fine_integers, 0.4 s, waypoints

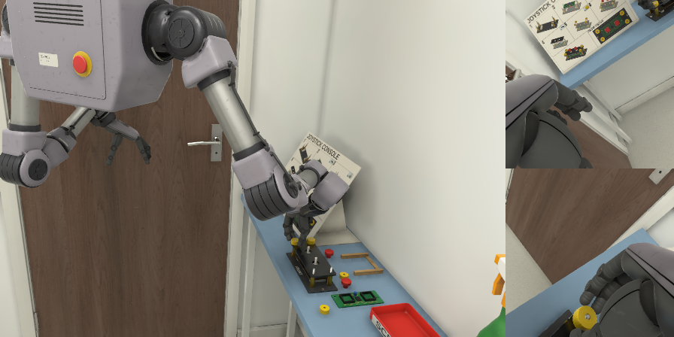R 375 -375 865, -2 -1 -100, 53 85 -2, 26, tips 16 27 124, 22 68 125, 5 67 125, -12 42 56, -28 39 51. L 319 189 1018, 0 -1 -100, -70 72 0, 96, tips 15 12 123, 26 -105 124, 5 -106 125, -16 -106 122, -40 -102 103. Base. Camera -721 -684 1484, 87 37 -34, 41 -91 6
37481,-37481,86486,-8576,-30097,202,2590,1617,2682,12384,2236,6799,12490,500,6745,12525,-1172,4227,5583,-2751,3908,5110,31933,18895,101829,11796,-29076,76,9600,1503,1200,12308,2592,-10544,12443,500,-10620,12530,-1612,-10638,12167,-3972,-10203,10318,0,0,0

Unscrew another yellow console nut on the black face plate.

37633,-37152,86492,-20688,-23634,16,2777,1517,2489,12385,2207,6836,12490,500,6871,12525,-1169,4008,6274,-2747,3792,5691,31985,18953,101856,11805,-29092,56,9600,1500,1195,12309,2592,-10541,12444,500,-10617,12531,-1612,-10637,12167,-3972,-10202,10319,1,-6,1
